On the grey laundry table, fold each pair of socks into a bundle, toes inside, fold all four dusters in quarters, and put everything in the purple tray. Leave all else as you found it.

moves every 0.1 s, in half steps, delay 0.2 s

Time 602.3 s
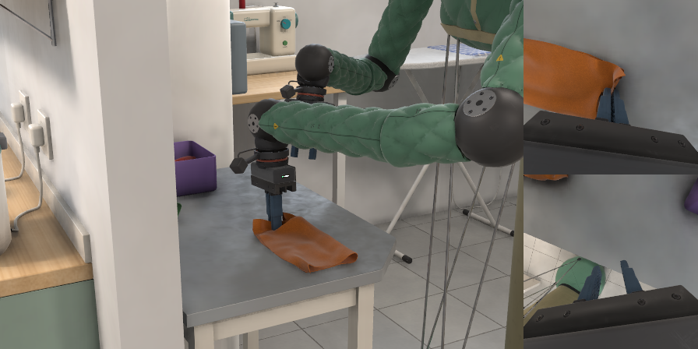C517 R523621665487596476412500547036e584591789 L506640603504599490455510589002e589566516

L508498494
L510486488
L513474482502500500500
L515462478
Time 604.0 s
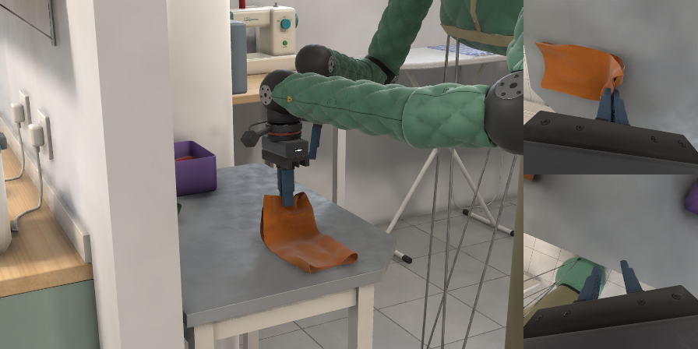C517 R523621665487596476412500547036e584592789 L512624593503600494455507589002e596558504

L511484484504500502500
L513478478504500502500
L515478477504500502500
L515476471504500502500
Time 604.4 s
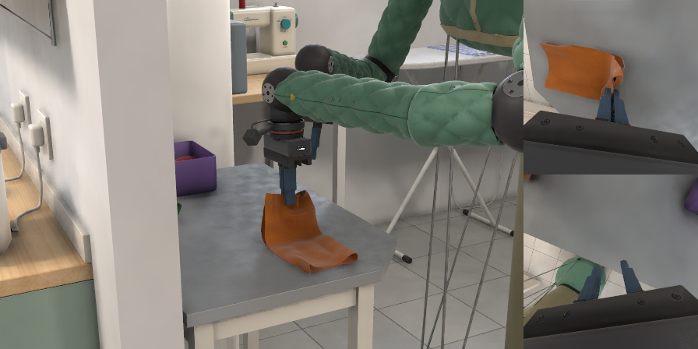C517 R523621665487596476412500547036e584592789 L513622591502600495455505589002e598557503

L517478473506500502500
L515482472
L515488474504500502500
L513494476508500504500
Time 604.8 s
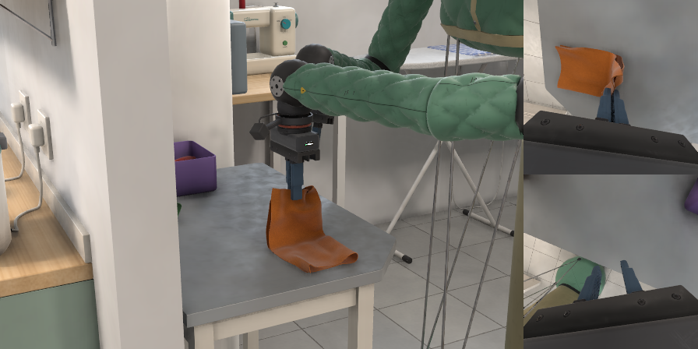C517 R523621665487596476412500547036e584592789 L516618585500600499455501589002e604554497

L513502478514500506500
L513508478516500509500
L515512480514500508500
L513512480514500508500
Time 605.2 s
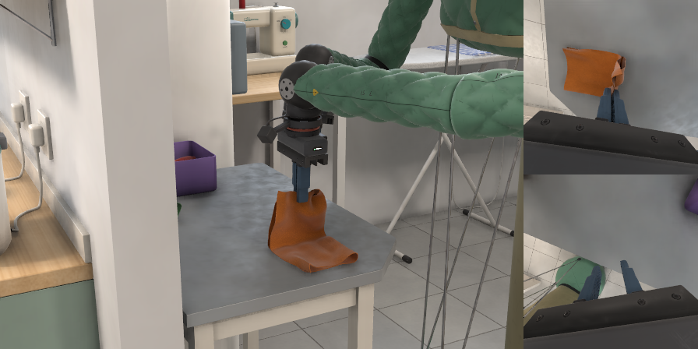C517 R523621665487596476412500547036e584592789 L519617580497600506455493589002e611551492

L513516480516500507500
L511516482516500507500e537488483
L511516480516500509500
L513516478516500509500
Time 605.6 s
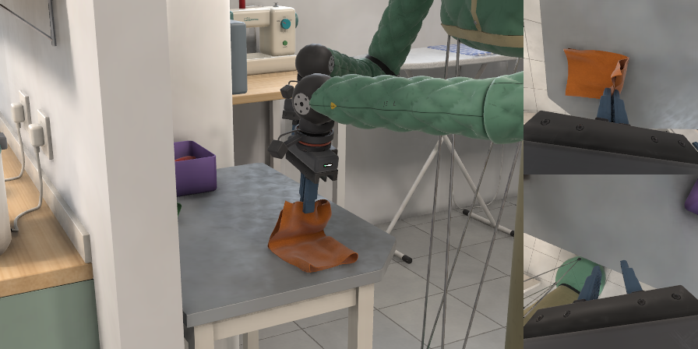C517 R523620665487596476412500547036e584592789 L521621576492598517456482588002e621549488

L513516478518500509500
L515520476520500511500
L515520476518500511500
L515520474518500511500
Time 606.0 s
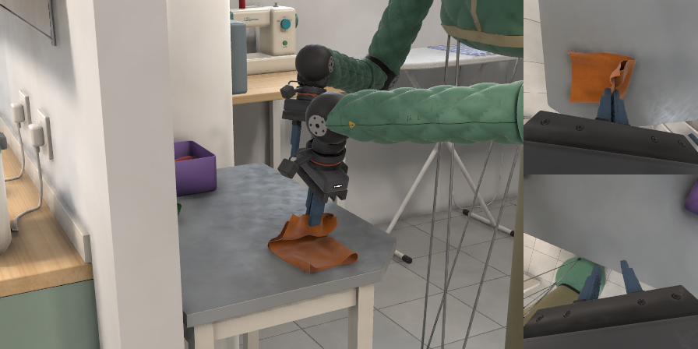C517 R523621665487596476412500547036e584592789 L523625571486595529458468585002e631546485

L513520476520500511500
L513520478520500509500
L513518482518500509500
L509512484518500511500
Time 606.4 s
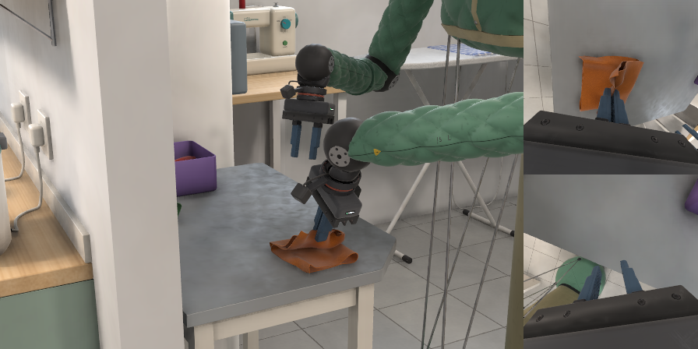C517 R523620665487596476412500547036e584592789 L526630565479589542461453579002e641543482

L508508488518500509500
L504502494510500504500
L502500500504500502500
hold
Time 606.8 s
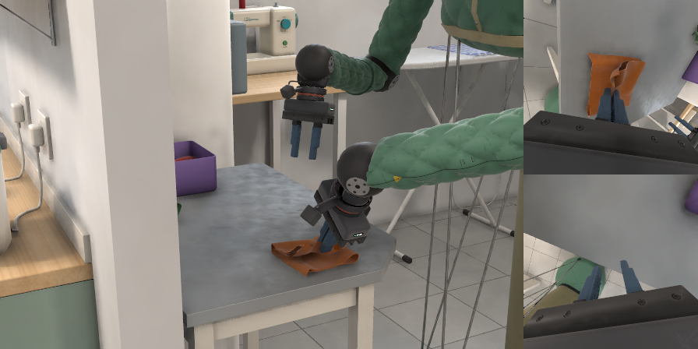C517 R523620665487596476412500547036e584592789 L528633562474581552464442573002e647542481

hold
hold
hold
L502496504
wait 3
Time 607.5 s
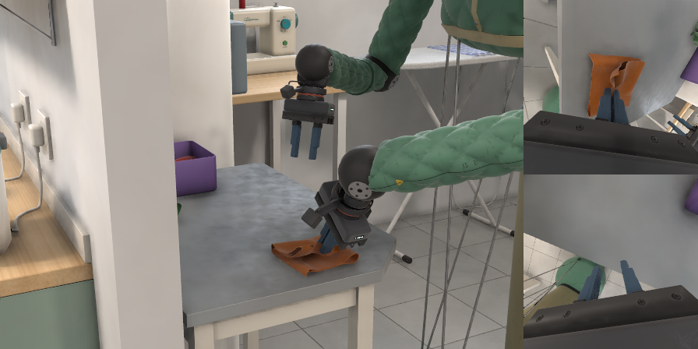C517 R523621665487596476412500547036e584592789 L528633562474581553464441572002e648542481

L504500502
L506500498500500500510
L506500498500500500507
L502500500500500500516
L502500500
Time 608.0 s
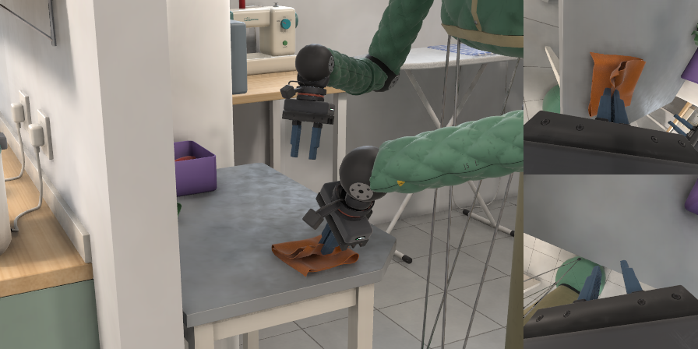C517 R523621665487596476412500547036e584592789 L529634561474581553464441572011e648542481

L502498498
L506496494
L508496488
L511496482
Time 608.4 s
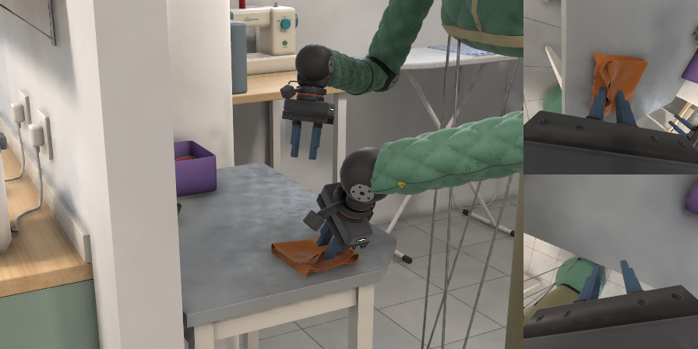C517 R523621665487596476412500547036e584592789 L529634561474581553464441572018e648542481

L513494480
L511494482
L508492488498500500504
L504486496490500496500
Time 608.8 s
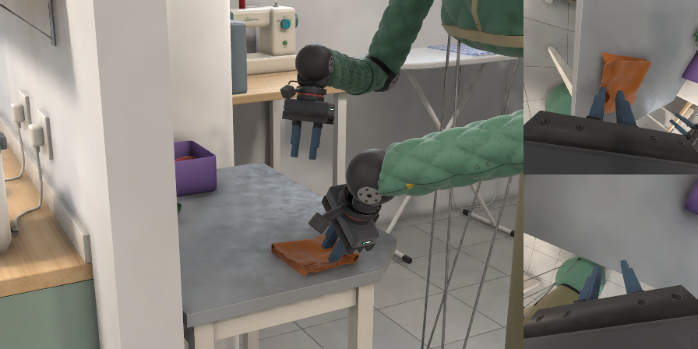C517 R523620665487596476412500547036e584592789 L531634557474581553464441572018e650539480

L502476502482500491507
L500466506478500489500
L498462508476500489505e468492497
L500464508476500489500e464496499
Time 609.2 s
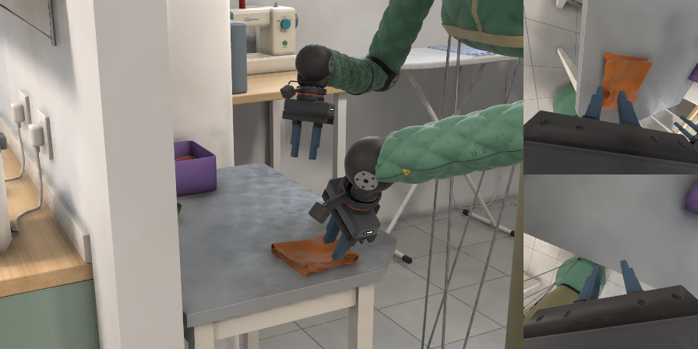C517 R523620665487596476412500547036e584592789 L532631556476585547463447576025e650537479

L500470506478500489500
L500482504
L500492502496500498500
hold
